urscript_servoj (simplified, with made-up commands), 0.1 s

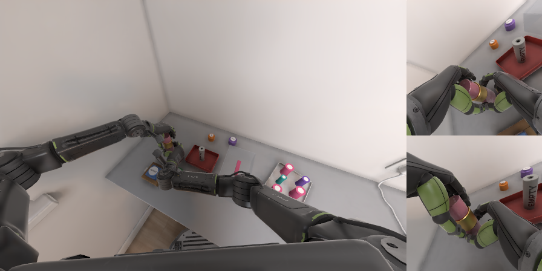R joints 39 -8 -85 67 -29 -78 166, 522 150 55, 70 53 -48, 60 -80 -1, 40, tips 16 20 124, 25 74 126, 7 75 125, -11 43 56, -22 41 51. L joints 68 48 -85 100 59 -47 24, 524 151 106, 1 0 -100, -82 58 -1, 67, tips 15 -6 125, 21 -88 126, 4 -87 126, -13 -88 122, -28 -89 109. Torso joints 454. Base. Head -3 50. Camera 99 -3 639, 65 -4 -76, -6 -100 0
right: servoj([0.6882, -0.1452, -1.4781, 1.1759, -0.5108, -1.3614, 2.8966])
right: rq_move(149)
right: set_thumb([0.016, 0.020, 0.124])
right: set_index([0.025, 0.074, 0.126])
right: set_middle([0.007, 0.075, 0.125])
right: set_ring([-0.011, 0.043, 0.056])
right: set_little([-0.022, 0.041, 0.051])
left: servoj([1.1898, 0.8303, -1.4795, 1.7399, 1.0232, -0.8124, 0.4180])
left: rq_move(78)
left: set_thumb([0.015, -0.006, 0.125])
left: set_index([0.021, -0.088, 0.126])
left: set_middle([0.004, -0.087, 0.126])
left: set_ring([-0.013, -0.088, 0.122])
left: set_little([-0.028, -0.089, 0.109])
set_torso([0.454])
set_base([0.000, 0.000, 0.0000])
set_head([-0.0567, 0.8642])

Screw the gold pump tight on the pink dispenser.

right: servoj([0.6856, -0.1469, -1.4803, 1.1655, -0.5039, -1.3546, 2.8944])
right: rq_move(188)
right: set_thumb([0.016, 0.059, 0.109])
right: set_index([0.022, 0.053, 0.120])
right: set_middle([0.005, 0.054, 0.118])
right: set_ring([-0.011, 0.043, 0.055])
left: servoj([1.1302, 0.7780, -1.4232, 1.8153, 0.7048, -1.0568, 0.9449])
left: set_index([0.021, -0.087, 0.126])
left: set_ring([-0.012, -0.088, 0.122])
set_base([0.000, 0.000, -0.0001])
set_head([-0.0537, 0.8635])
